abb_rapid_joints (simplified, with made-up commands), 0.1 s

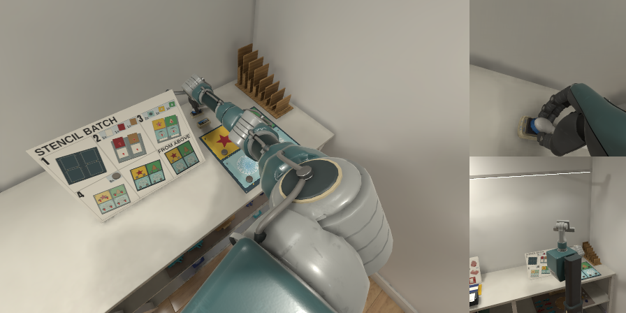R joints 46 32 -22 42 18 -52 34, 691 -456 33, 0 -1 -100, 81 -59 0, 16, tips 12 27 125, 25 58 125, 6 60 126, -10 43 56, -22 42 51. Torso joints 765. Base. Head -49 57. Camera 100 -58 673, 36 -41 -84, -76 -66 0
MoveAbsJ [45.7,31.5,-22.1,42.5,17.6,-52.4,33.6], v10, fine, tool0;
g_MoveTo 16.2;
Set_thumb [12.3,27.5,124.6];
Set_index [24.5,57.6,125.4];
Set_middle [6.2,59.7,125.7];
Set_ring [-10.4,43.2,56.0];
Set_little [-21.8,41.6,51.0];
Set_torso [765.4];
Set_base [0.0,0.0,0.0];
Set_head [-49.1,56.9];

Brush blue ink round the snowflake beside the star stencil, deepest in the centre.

MoveAbsJ [45.7,31.4,-22.2,42.0,17.5,-52.1,33.6], v20, fine, tool0;
g_MoveTo 1.0;
Set_thumb [17.3,46.5,118.6];
Set_index [21.5,43.6,119.4];
Set_middle [6.0,56.2,124.4];
Set_ring [-10.5,43.5,55.8];
Set_little [-21.3,41.1,51.9];
Set_base [0.0,0.2,0.0];
